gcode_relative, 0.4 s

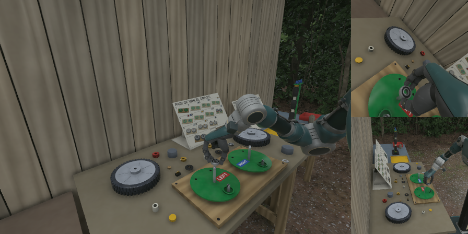R 421 2 159, -1 0 -100, 97 25 -1, 24, tips 15 25 124, 24 65 126, 6 63 125, -10 43 56, -22 42 51. Base. Camera 78 437 501, 75 -58 -31, -63 -78 -5

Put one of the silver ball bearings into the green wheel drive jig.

G91 G1 X1.4 Y0.1 Z-0.6 A0.0 B0.0 C0.0 S9.4
M100 (base) -12.7 1.1 -2.1
